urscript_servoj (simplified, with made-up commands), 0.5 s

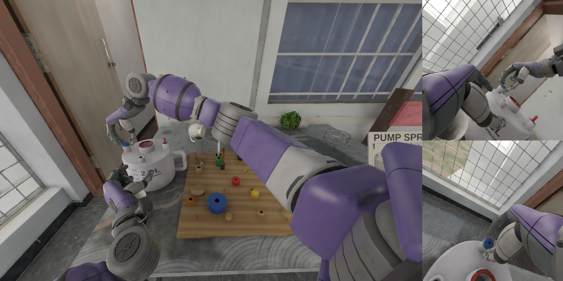R joints 121 35 -67 60 85 -67 -12, 711 -190 177, 2 3 -100, 83 56 4, 31, tips 15 24 125, 24 70 126, 6 69 125, -10 42 59. L joints 87 11 -83 106 -35 -74 158, 560 -159 148, 61 -78 -13, -79 -59 -19, 41, tips 15 -8 125, 15 -86 126, 6 -44 75, -10 -40 66. Torso joints 288. Base. Head -48 31. Camera 182 -67 444, 58 -64 -51, -74 -67 0
right: servoj([2.1105, 0.6117, -1.1781, 1.0548, 1.4849, -1.1749, -0.2029])
right: rq_move(174)
right: set_thumb([0.015, 0.024, 0.125])
right: set_index([0.024, 0.070, 0.126])
right: set_middle([0.006, 0.069, 0.125])
right: set_ring([-0.010, 0.042, 0.059])
left: servoj([1.5141, 0.1867, -1.4488, 1.8492, -0.6063, -1.3002, 2.7546])
left: rq_move(146)
left: set_thumb([0.015, -0.008, 0.125])
left: set_index([0.015, -0.086, 0.126])
left: set_middle([0.006, -0.044, 0.075])
left: set_ring([-0.010, -0.040, 0.066])
set_torso([0.288])
set_base([0.000, 0.000, 0.0000])
set_head([-0.8378, 0.5354])

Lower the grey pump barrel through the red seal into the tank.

right: servoj([2.1312, 0.6254, -1.1651, 1.0568, 1.4936, -1.2065, -0.2101])
right: rq_move(100)
right: set_thumb([0.015, 0.008, 0.125])
right: set_index([0.024, 0.086, 0.126])
right: set_middle([0.006, 0.085, 0.125])
right: set_ring([-0.010, 0.041, 0.065])
left: set_index([0.016, -0.085, 0.125])
set_base([0.000, 0.000, -0.0001])
set_head([-0.8365, 0.5355])
